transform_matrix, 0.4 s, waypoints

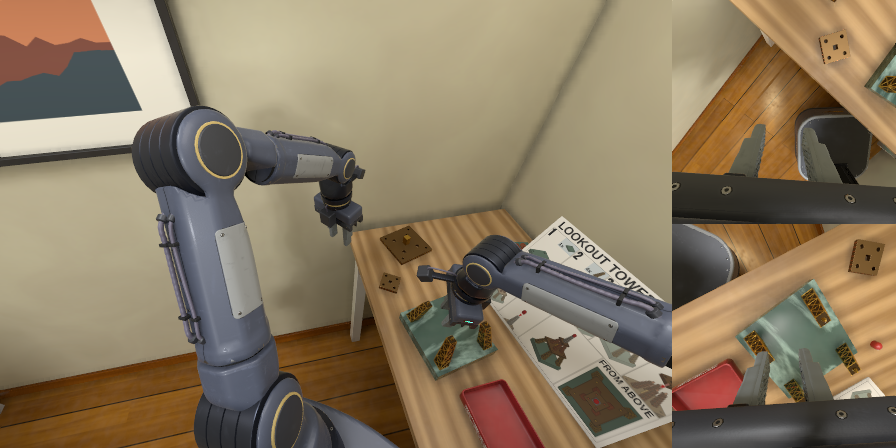R 449 40 192, 8 10 -99, 89 44 12, 29. L 472 340 235, 7 -4 -100, -12 -99 3, 36. Base. Camera 40 48 801, 58 41 -71, 58 -82 0
right matrix: -0.450 0.889 0.084 0.449 0.892 0.442 0.098 0.040 0.050 0.119 -0.992 0.192; gripper: 0.029
left matrix: 0.990 -0.120 0.069 0.472 -0.118 -0.992 -0.037 0.340 0.073 0.029 -0.997 0.235; gripper: 0.036
base: 0.000 0.000 0.000

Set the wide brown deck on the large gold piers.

right matrix: -0.162 0.984 0.067 0.404 0.985 0.157 0.073 0.015 0.061 0.078 -0.995 0.198
left matrix: 0.958 -0.239 0.157 0.567 -0.230 -0.970 -0.076 0.309 0.170 0.036 -0.985 0.192
